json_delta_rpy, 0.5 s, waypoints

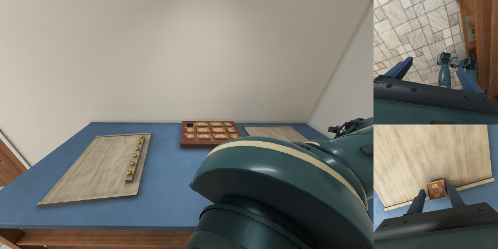R -187 -713 48, 9 -18 -98, -89 -46 0, 53. L 300 280 148, 1 1 -100, 0 -100 -1, 110. Base. Head -57 30. Camera 78 -76 472, 47 -73 -50, -84 -54 0

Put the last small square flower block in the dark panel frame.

{"right": {"position": {"x": -0.3, "y": 0.1, "z": 0.1}, "rotation": {"roll": -0.1, "pitch": -0.2, "yaw": 0.0}, "grip": 0.32}, "left": {"position": {"x": 0.0, "y": 0.3, "z": 0.2}}, "base": {"forward": -0.2, "left": -0.1, "turn_left": 0.0}, "head": {"pan": 0.2, "tilt": -0.1}}
